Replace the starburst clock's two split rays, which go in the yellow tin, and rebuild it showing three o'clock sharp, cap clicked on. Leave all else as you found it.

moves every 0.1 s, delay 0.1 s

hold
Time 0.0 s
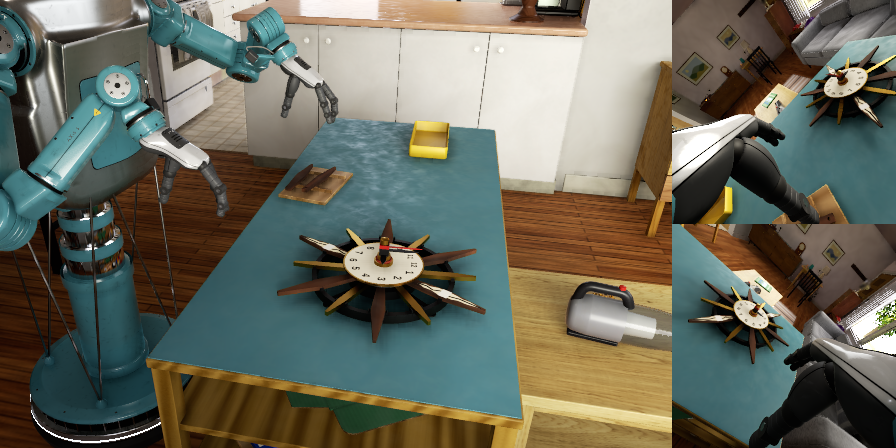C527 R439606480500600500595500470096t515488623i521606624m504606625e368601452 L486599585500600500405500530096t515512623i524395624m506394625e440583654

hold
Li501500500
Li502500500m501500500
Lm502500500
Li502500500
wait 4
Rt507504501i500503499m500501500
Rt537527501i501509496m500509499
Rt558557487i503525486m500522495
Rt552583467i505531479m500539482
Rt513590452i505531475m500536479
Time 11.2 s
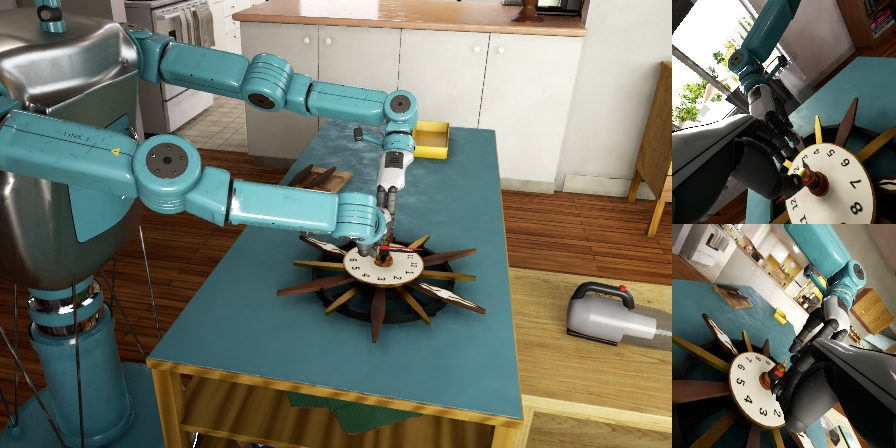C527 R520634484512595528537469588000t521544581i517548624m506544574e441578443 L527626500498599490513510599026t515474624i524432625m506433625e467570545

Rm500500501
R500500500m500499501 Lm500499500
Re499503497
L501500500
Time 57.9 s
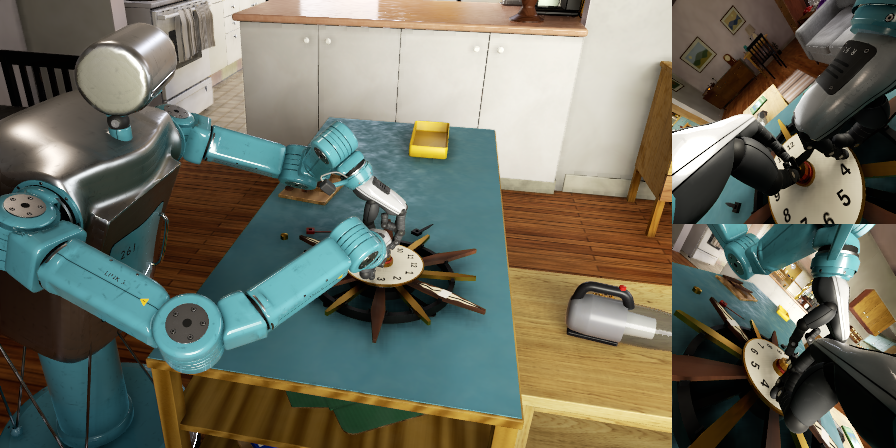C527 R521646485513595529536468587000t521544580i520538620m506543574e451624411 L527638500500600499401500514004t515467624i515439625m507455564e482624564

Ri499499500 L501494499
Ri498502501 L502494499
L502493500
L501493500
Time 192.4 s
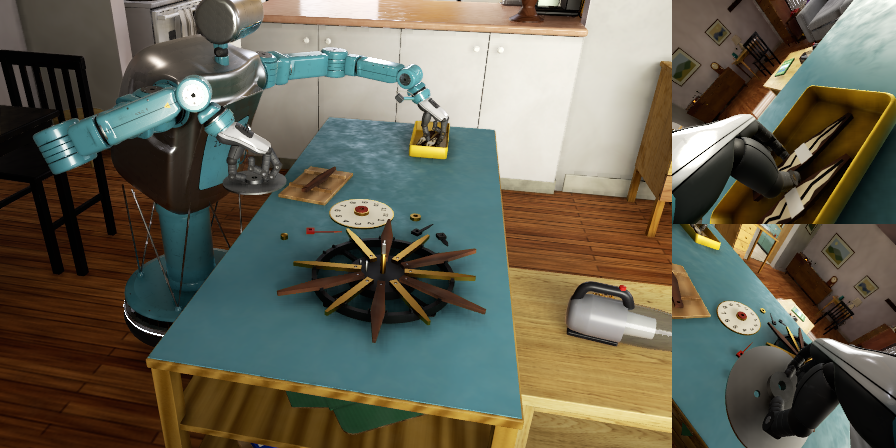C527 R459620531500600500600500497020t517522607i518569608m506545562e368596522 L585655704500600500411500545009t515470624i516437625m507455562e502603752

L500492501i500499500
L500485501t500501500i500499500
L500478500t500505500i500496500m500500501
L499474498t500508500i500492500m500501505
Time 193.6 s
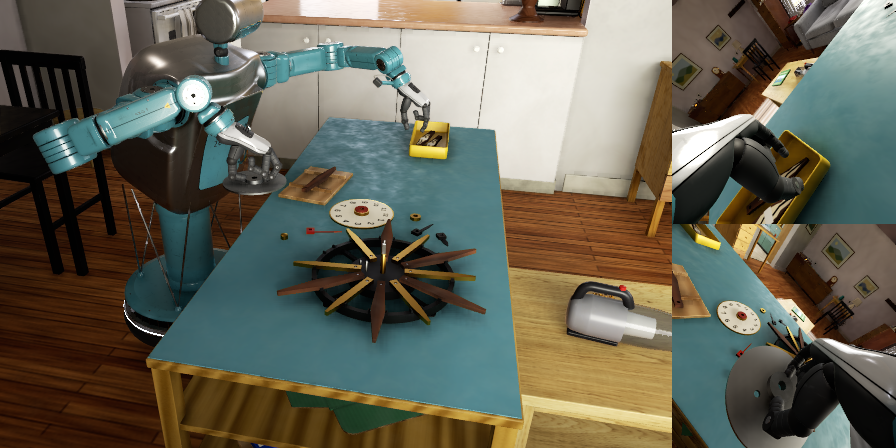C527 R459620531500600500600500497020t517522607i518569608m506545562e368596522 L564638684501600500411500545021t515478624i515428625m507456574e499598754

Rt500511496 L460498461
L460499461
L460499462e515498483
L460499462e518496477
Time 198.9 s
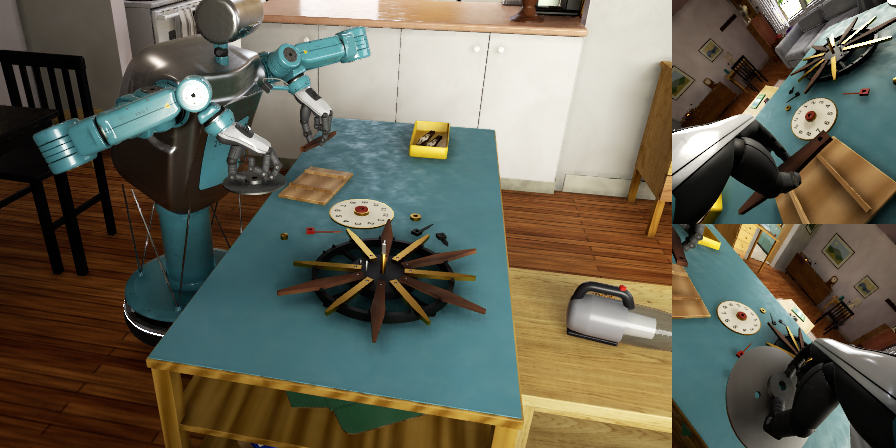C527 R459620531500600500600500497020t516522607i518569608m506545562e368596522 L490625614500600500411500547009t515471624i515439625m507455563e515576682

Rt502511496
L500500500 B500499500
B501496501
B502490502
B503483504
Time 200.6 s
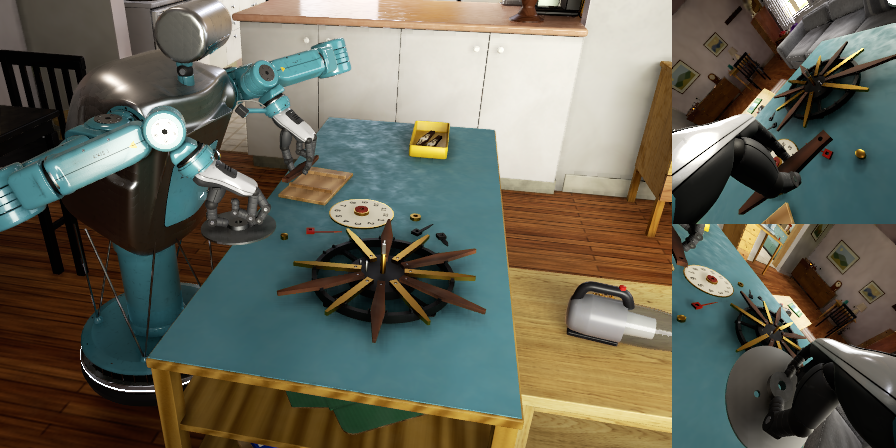C527 R458620477500600500600500507020t517522607i518569608m506545562e368596462 L481625563500600500407500537009t515471624i515439625m507455562e499576636

B514432516
B514432516
B514433516
B514434515
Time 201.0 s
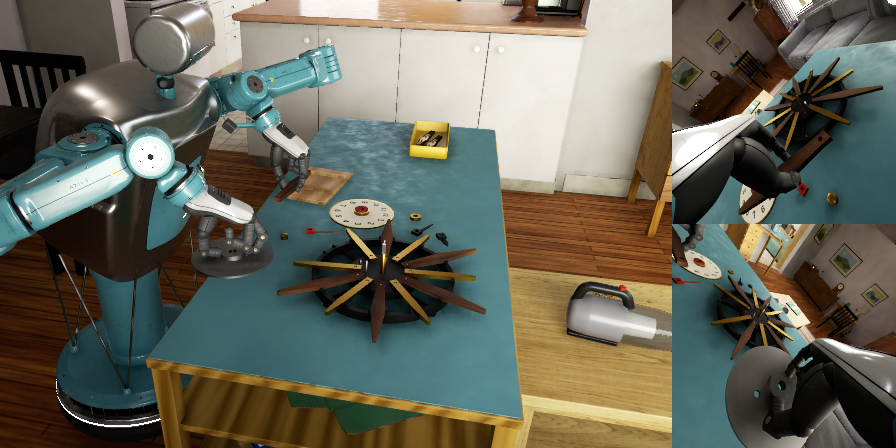C527 R460620451500600500599500512020t517522607i518569608m506545562e371596431 L478625538500600500405500533009t515471624i515439625m507455562e493576612

B514436514
B513439514
B511443514
B510447513
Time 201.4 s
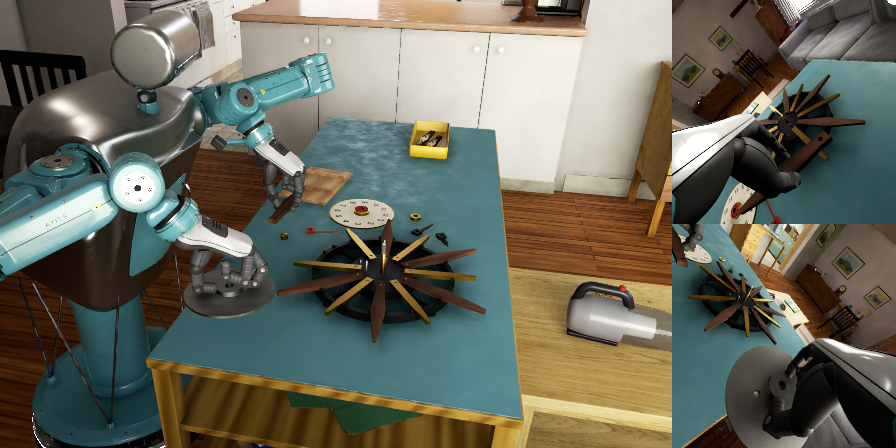C527 R463620427500600500599500517020t517522607i518569608m506545562e374596403 L477625514500600500404500528009t515471624i515439625m507455562e488576588

B510452511
B509457510
B508463509
B506468507
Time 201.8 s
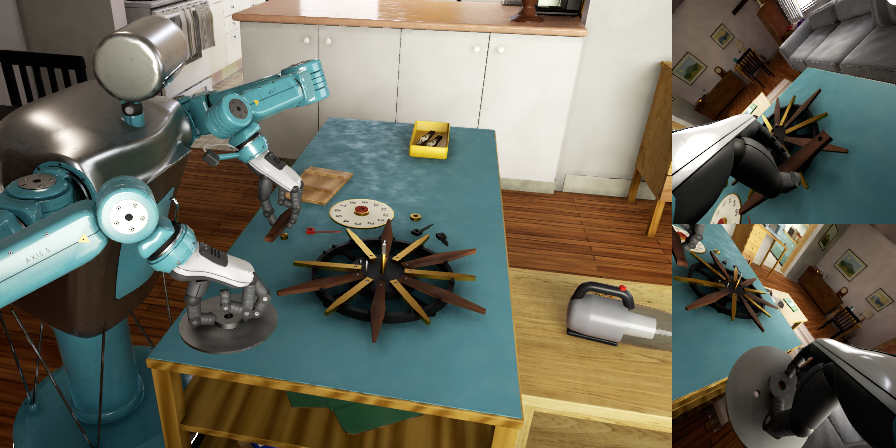C527 R465620409500600500598500520020t517522607i518569608m506545562e378596381 L476625497500600500403500525009t515471624i515439625m507455562e485576571

B505474506
B504481504
B502488503
hold
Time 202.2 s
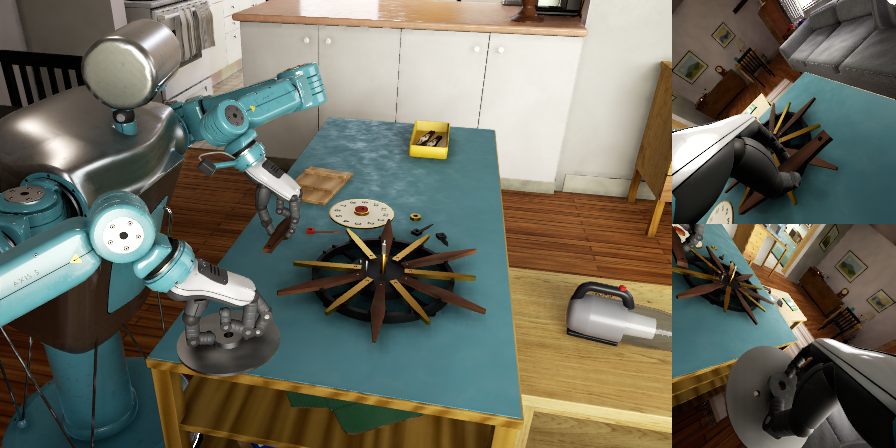C527 R467620400500600500598500522020t517522607i518569608m506545562e380596369 L476625488500600500403500523009t515471624i515439625m507455562e484576561

hold
hold
hold
hold
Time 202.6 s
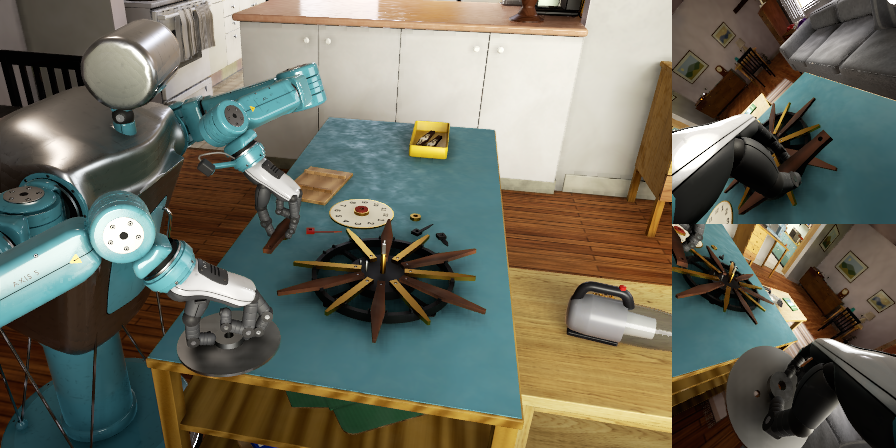C527 R467620400500600500598500522020t517522607i518569608m506545562e381596368 L476625488500600500403500523009t515471624i515439625m507455562e483576560

hold
L504502504500499500500
L509505509500497500500
L515507517500492500500
L521508523501486501500e498497517
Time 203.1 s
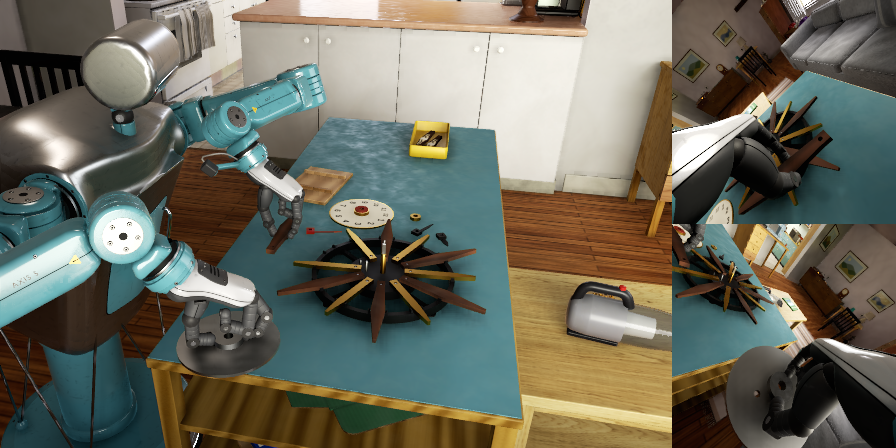C527 R467620400500600500598500522020t517522607i518569608m506545562e381596368 L478626489499600500402500521009t515471624i515439625m507455562e484577562

L527508529502475501500e494484515
L532507534502466501500e492480510
L533509535503459501500e491476501
L533512535503455501500e490476493
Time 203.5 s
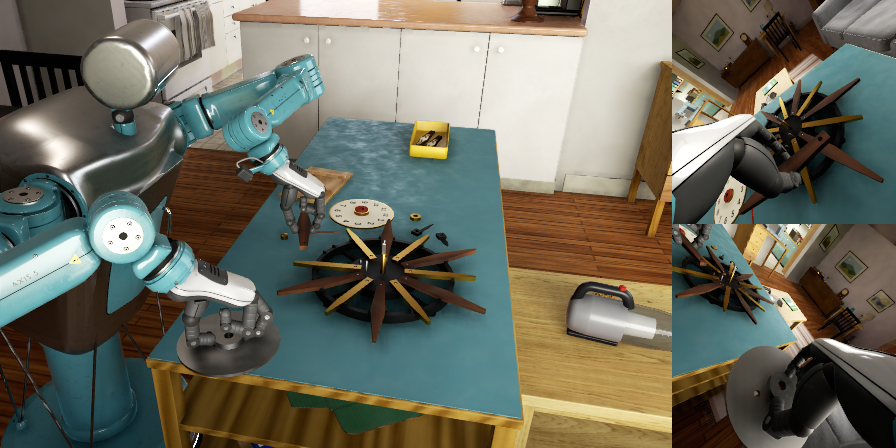C527 R467620400501600500598500522020t517522607i518569608m506545562e381596368 L489629501498600501401498488009t515471624i515439625m507455562e482572568

L530516531503456500500e493482487
L525522526503462499500e501500485
L517526518503473499500e506512490
L509526511502484500500e507515493
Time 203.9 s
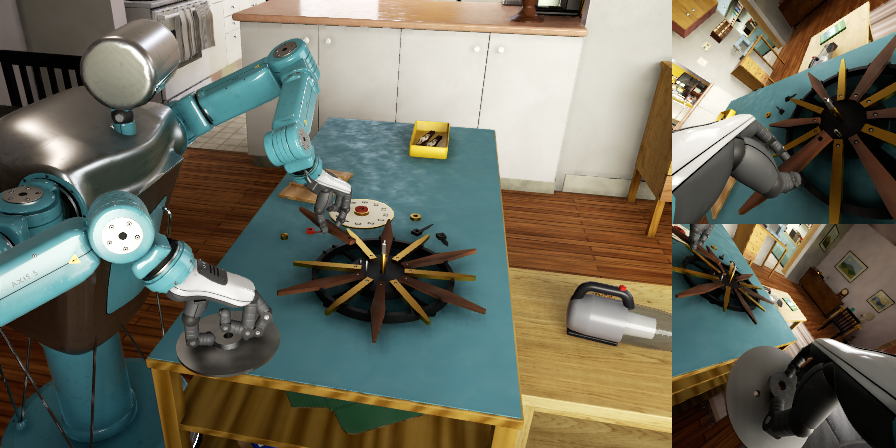C527 R467620400500600500598500522020t517522607i518569608m506545562e381596368 L501636514495600503426498432009t515471624i515439625m507455562e480567565

L504521505501492500500
L501515501
L500508500
hold
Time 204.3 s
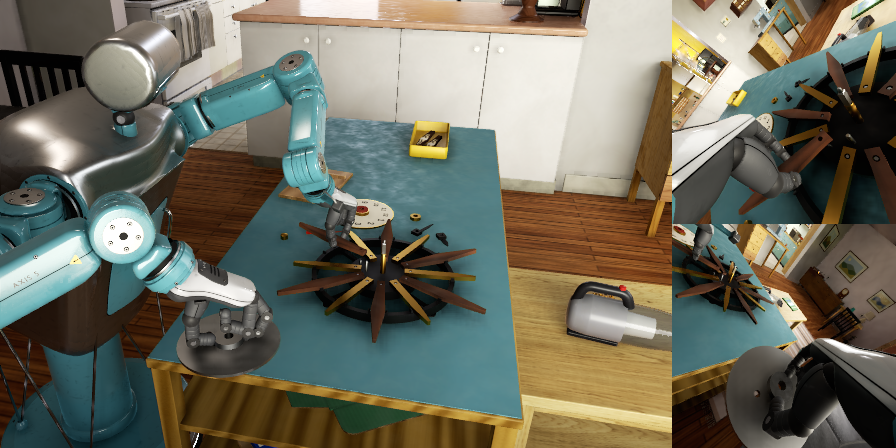C527 R467620400500600500598500522020t517522607i518569608m506545562e381597368 L504646517495600504438500421009t515471624i515439625m507455562e482572562

hold
hold
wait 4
L501502500501499500500
L501503500
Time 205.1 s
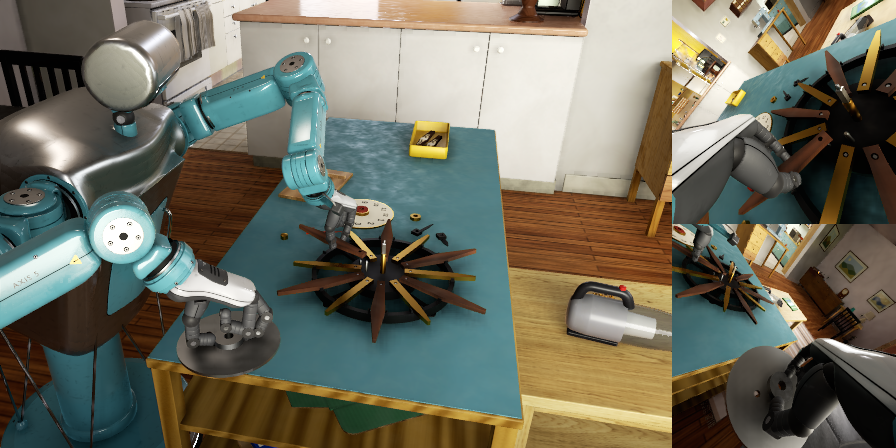C527 R467620400500600500598500522020t517522607i518569608m506545562e381597368 L504646517495600504438500422009t515471624i515439625m507455562e482572562

L501505500
L500505500
L500505500
L500505500
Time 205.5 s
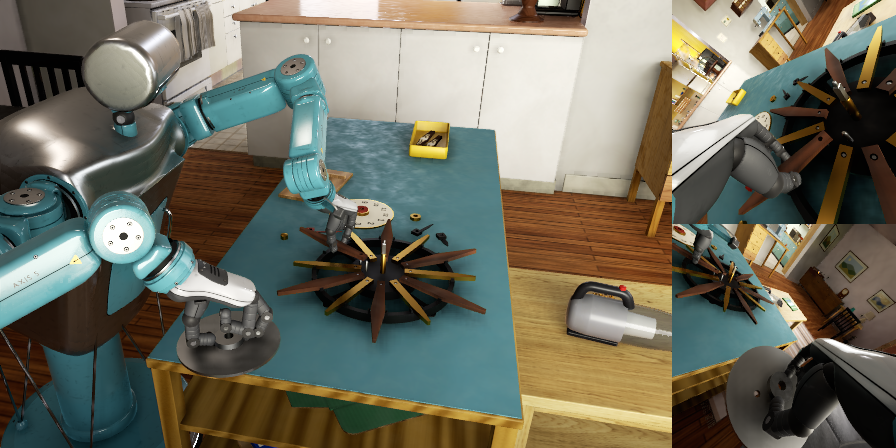C527 R467620400500600500598500522020t517522607i518569608m506545562e381597368 L504648517495600505439501421009t515471624i515439625m507455562e483573561

L499506500499500500500
L499506500499500499500
L499506501498500498500
L499505501498500497500
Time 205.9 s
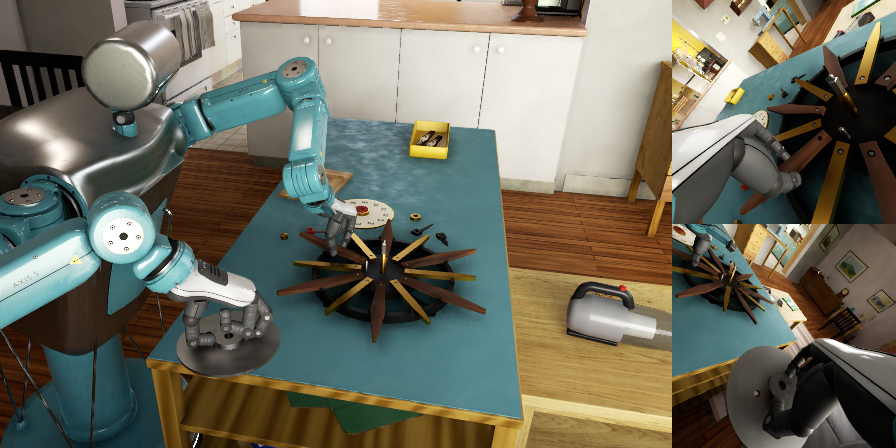C527 R467620400500600500598500522020t517522607i518569608m506545562e381597368 L504651517496600504439500421009t515471624i515438625m507455562e483575561

L499504501498500497500
L499504500498500497500
hold
hold
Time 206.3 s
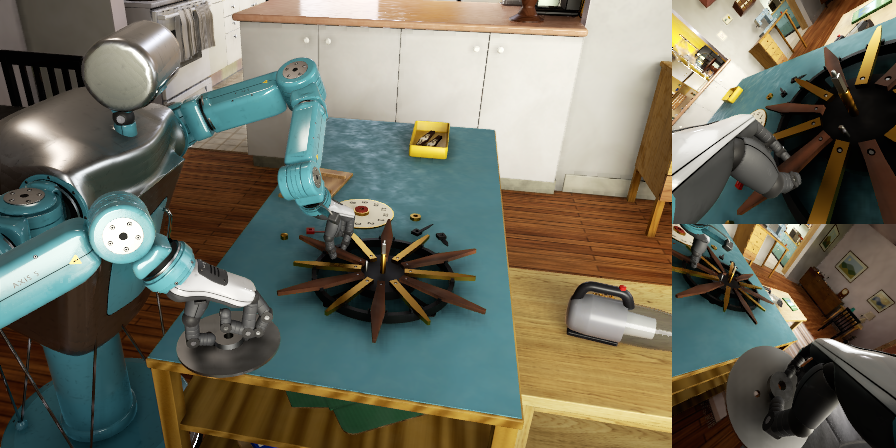C527 R467620400500600500598500522020t517522607i518569608m506545562e381597368 L504652517500600501439501421009t515471624i515438625m507455562e483575562

hold
Lt500492498i501507498
Lt501500500i500501500
Lt500501500i500499500
Lt500502500i500499500
L500501500t500502500i500498500
Lt500503500i500497500
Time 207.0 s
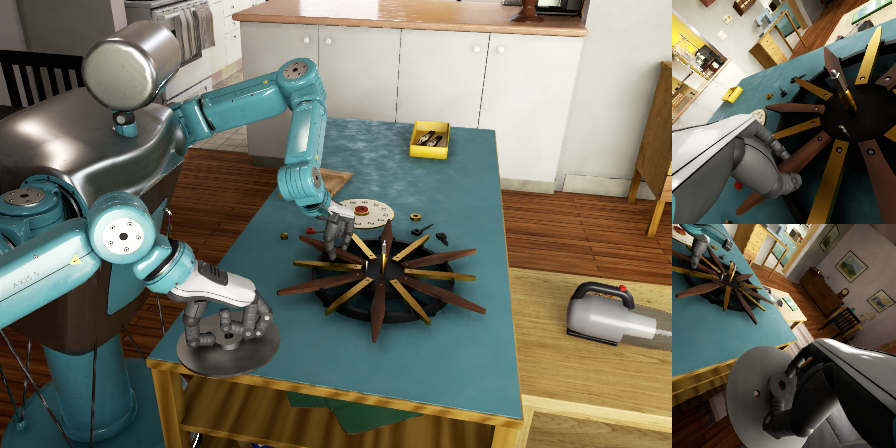C527 R467620400500600500598500522020t517522607i518569608m506545562e381597368 L504653517500600501439500421013t515473624i515436626m507455562e483576563

Lt500508500i500490500m500501504
Lt500506500m499501506
hold
Li500498500m499500506
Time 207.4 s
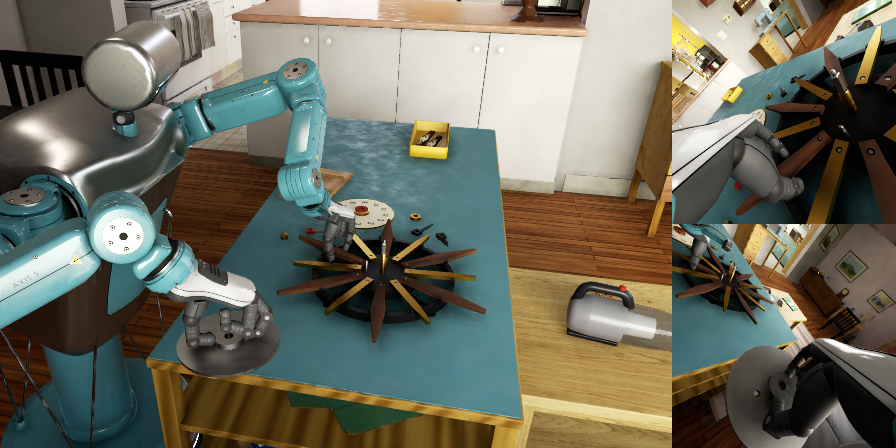C527 R467620400500600500598500522020t517522607i518569608m506545562e381597368 L504653517500600501439500421023t515480624i515428626m506456567e483576562

Lm500500506
hold
L500497500
L500492500m500500502
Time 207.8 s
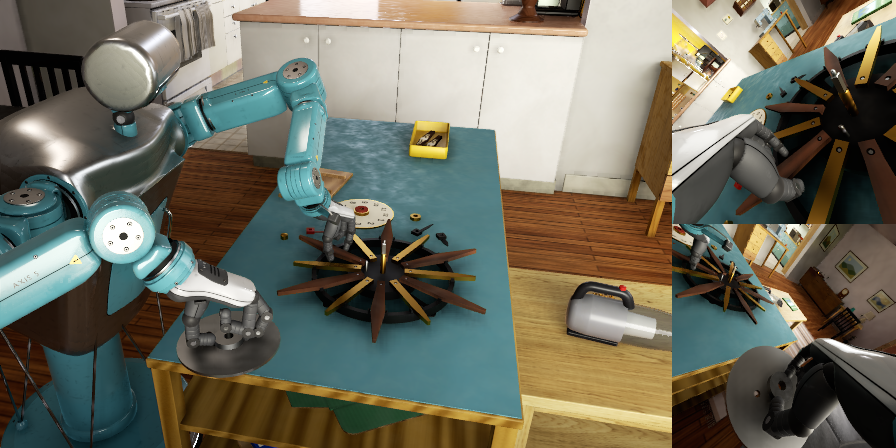C527 R467620400500600500598500522020t517522607i518569608m506545562e381597368 L504653517500600501439500421024t515480624i515426626m506456573e483576562

L500489500
L500487500
L500486500
L500486500
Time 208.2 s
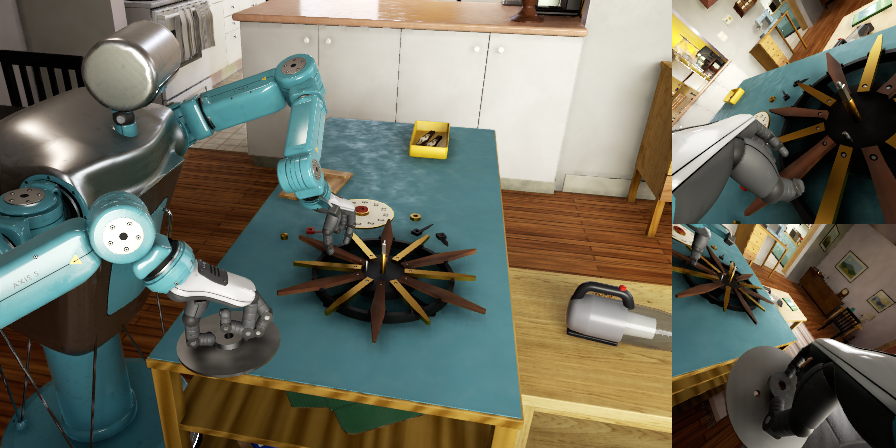C527 R467620400500600500598500522020t517522607i518569608m506545562e381597368 L504648517500600501439500421024t515480624i515426626m506456574e483574563

L500490500
hold
hold
hold
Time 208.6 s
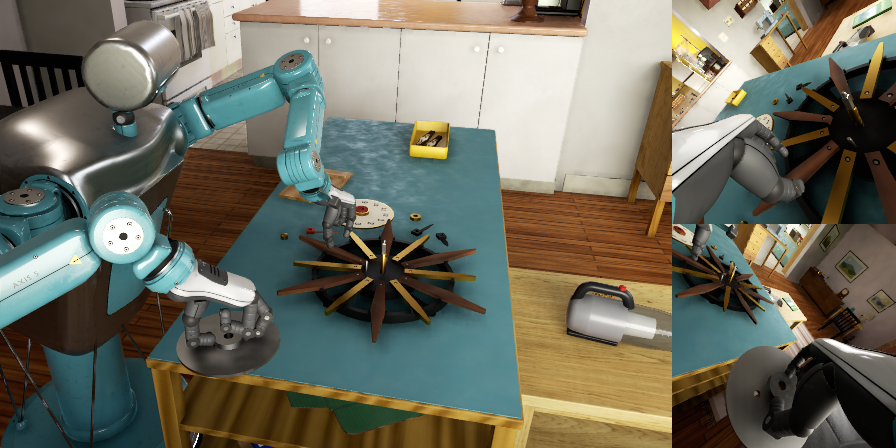C527 R467620400500600500598500522020t517522607i518569608m506545562e381597368 L504644517500600501438500421024t515480624i515426626m506456574e482572564

R503500506 L500493502500501500500
R508501513 L500485504500504500500e495489508
R513501522 L502477513500513500500e490483524
R517501529500499500500 L503473524500524500500e485484545
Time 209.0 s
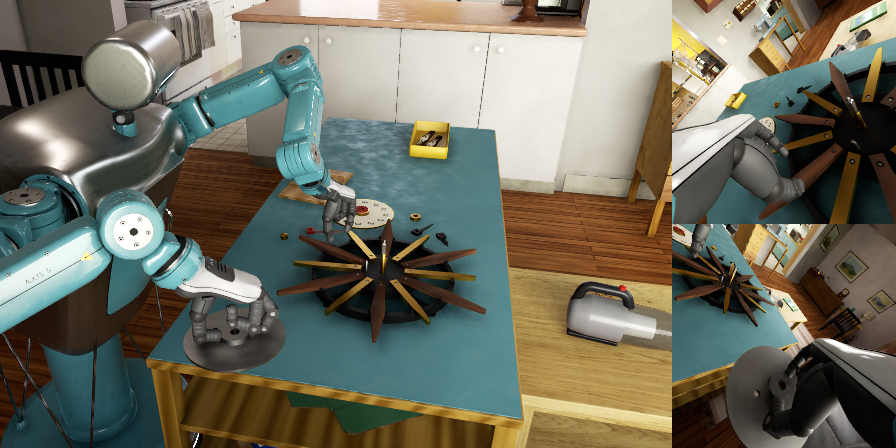C527 R469620403500600500598500522020t517522607i518569608m506545562e383597368 L504640518500600501435500424024t515480624i515426626m506456574e481570566

R522501538500498500500 L504475537499536501500e477491570
R526501543500498500500 L506479546499545501500e466505590
R526499546500498500500 L505482552500548500500e454519595
R526500545500497500500 L505487553500547500500e447535586
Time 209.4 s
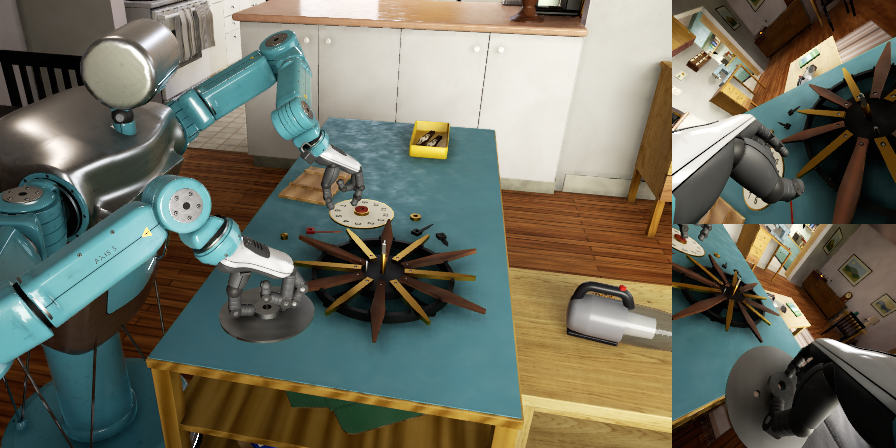C527 R479620419500600500597500524020t517522607i518569608m506545562e400597369 L506630535500600500405500470024t515480624i515426626m506456574e472566593

R526500543501497500500 L506489551500544500500
R525498542501497500500 L505490551500540500500
R526499543501496500500 L506490551501536500500e458544537
R527499544500496500500 L507490551501532500500
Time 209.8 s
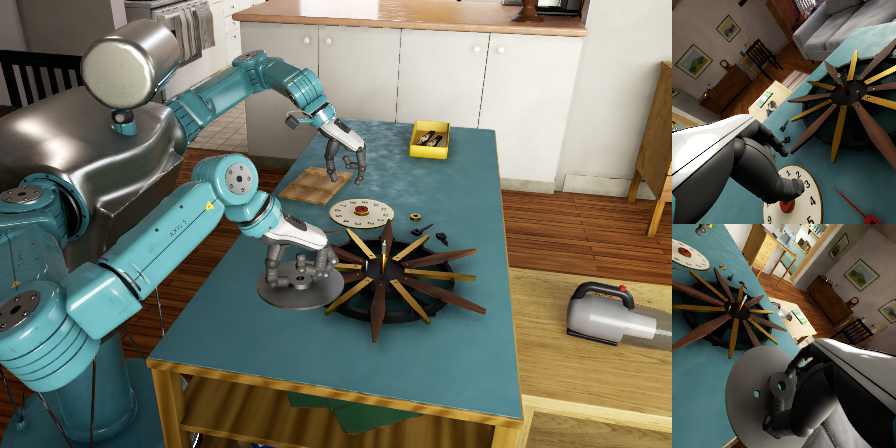C527 R490620438500600500596500529020t517522607i518569608m506545562e421598376 L509625556500600499405500531024t515480624i515426626m506456574e450582624

R527499545500496500500t500511496e540495531 L505491547501525500500
R527498546501496500500e536493533 L504490539500517500500
R527500546501495500500 L503491528501509500500
R528501546501495500500 L502494519501504500500
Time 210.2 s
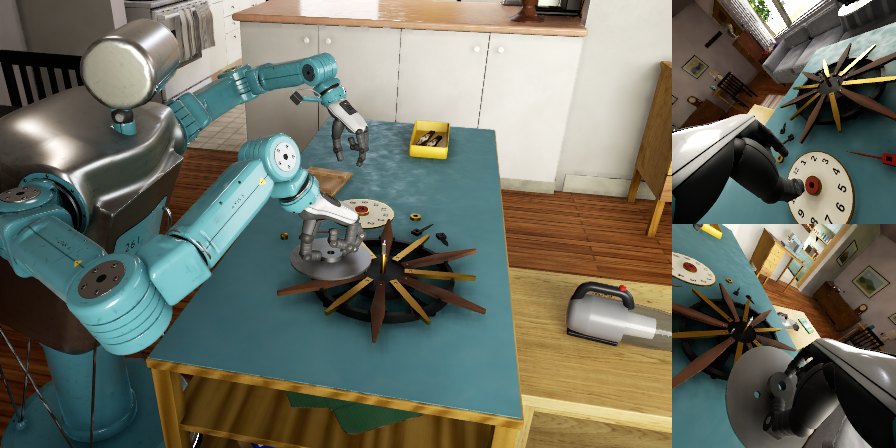C527 R502620457499600501594501535020t516522607i518569608m506545562e438596389 L511621574500600499419501559024t515480624i515426626m506456574e438593631

R528501546501495499500 L501497511
R527501546501495499500 L500498505500501500500
R527503545501495499500
R527505545501495500500e520497544
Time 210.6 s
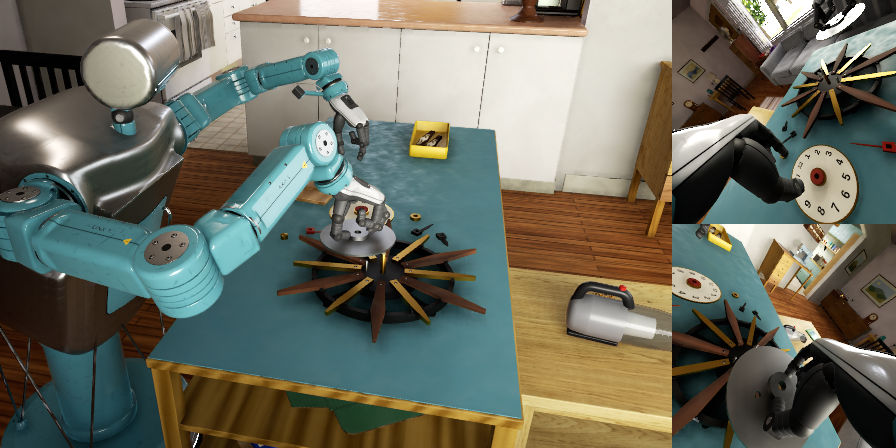C527 R514621477498600502591501541020t516522607i518569608m506545562e451595406 L512620578500600500421500561024t515480624i515426626m506456574e437594632

R526508543501494500500e516498543
R524512540501495499500e513501542
R519517532501496499500
R514520522
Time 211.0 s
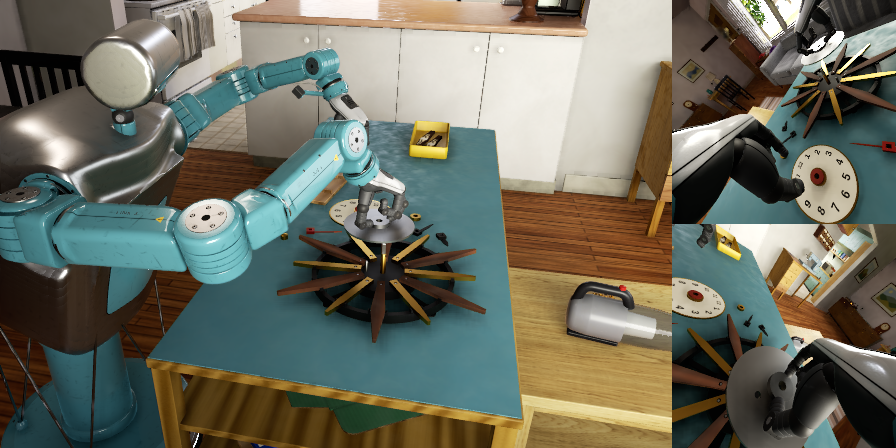C527 R524625494498600502588501548020t516522607i518569608m506545562e459595425 L512619578500600500421500561024t515480624i515426626m506456574e437594632

R508519511500498500500
R504516504
R501510501
R500503500501500499500
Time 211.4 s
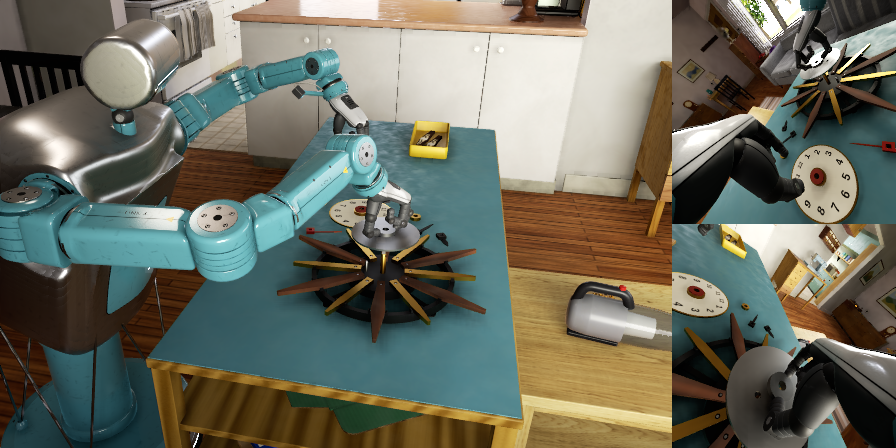C527 R527633499497600502586501550020t516522607i518569608m506545562e460599432 L512620578500600500421500561024t515480624i515426626m506456574e437594632

L500500500
hold
hold
R500500500
R499501499
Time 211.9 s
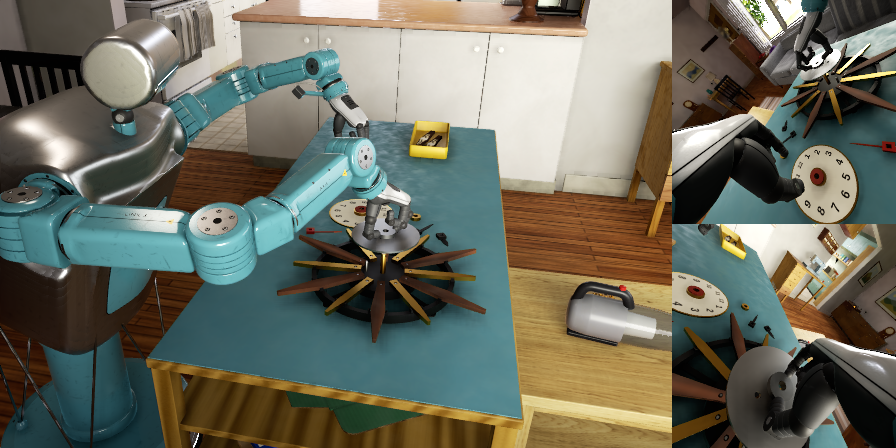C527 R527633499498600503586500550020t516522607i518569608m506545562e460600431 L512620578500600500421500561024t515480624i515426626m506456574e437594632

R499503499499501500500
R499504499
R499505500
R500505500
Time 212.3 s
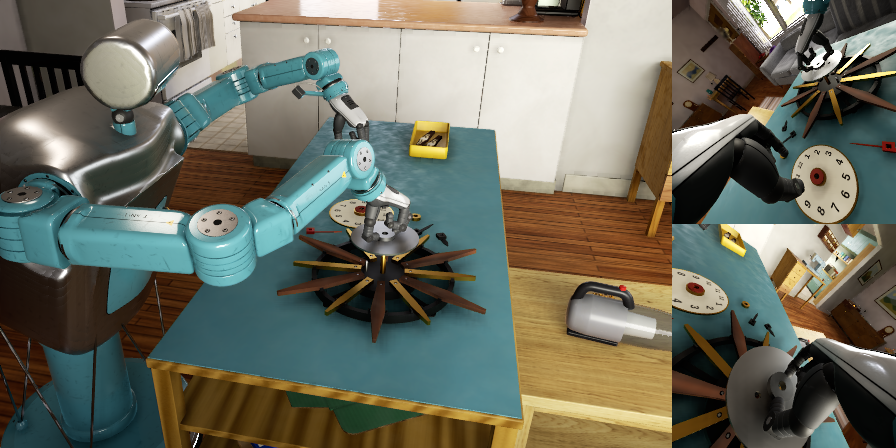C527 R527635498498600502587500550020t516522607i518569608m506545562e460600431 L512620578500600500421500561024t515480624i515426626m506456574e437594632

R500505500
R500505500
R500505500
R500505500
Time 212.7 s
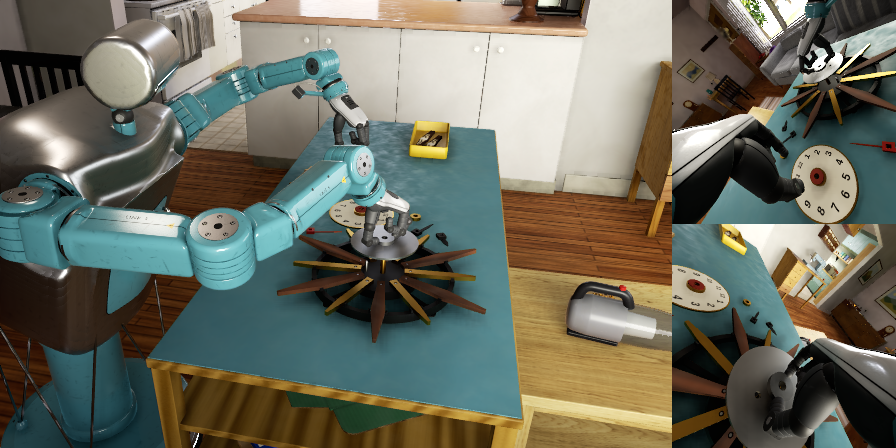C527 R527637498498600502587500550020t516522607i518569608m506545562e460602431 L512620578500600500421500561024t515480624i515426626m506456574e437594632

R500505500
R500505500
R500505500
R500505500
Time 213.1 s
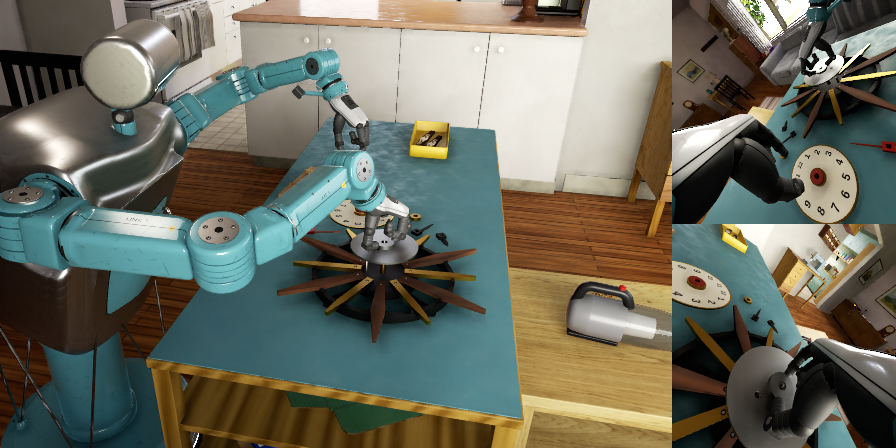C527 R527640499498600502587500550020t516522607i518569608m506545562e460603431 L512620578500600500421500561024t515480624i515426626m506456574e437594632

R500505500
R500505500
R500505500
R500505500
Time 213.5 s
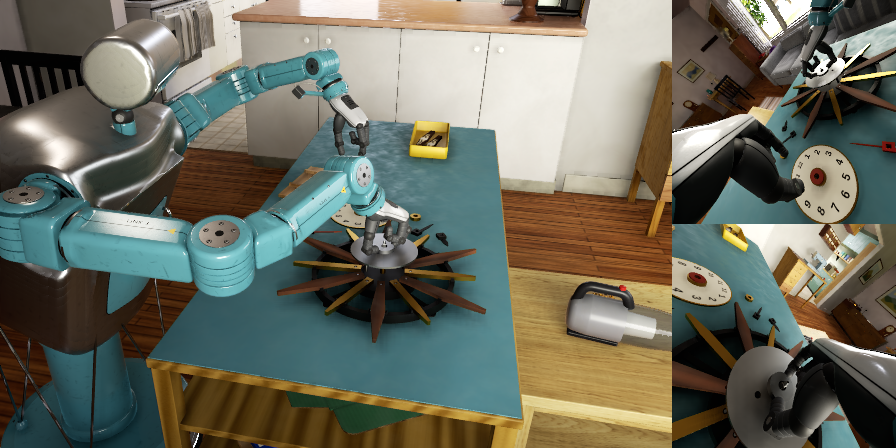C527 R527642499498600502587500550020t516522607i518569608m506545562e460604431 L512620578500600500421500561024t515480624i515426626m506456574e437594632

R500506500
R500506500
R500505500
R500504500
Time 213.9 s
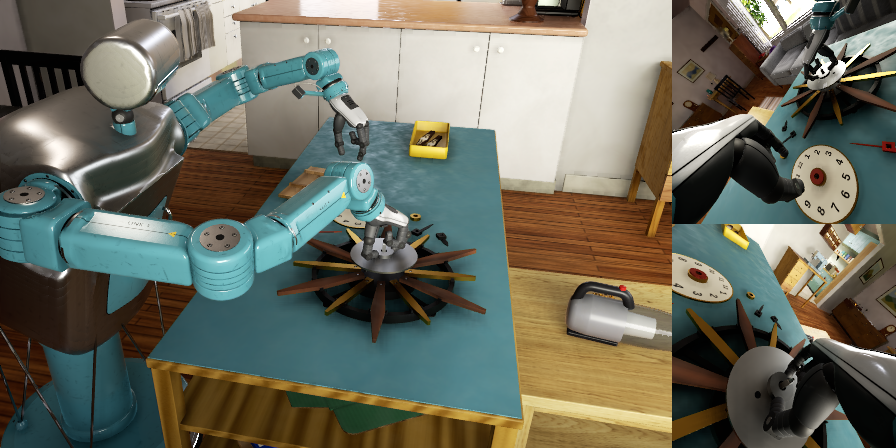C527 R527645499498600502587501549020t516522607i518569608m506545562e460606431 L512620578500600500421500561024t515480624i515426626m506456574e437594632

R499505500
R499505500
R500505500
R500505500
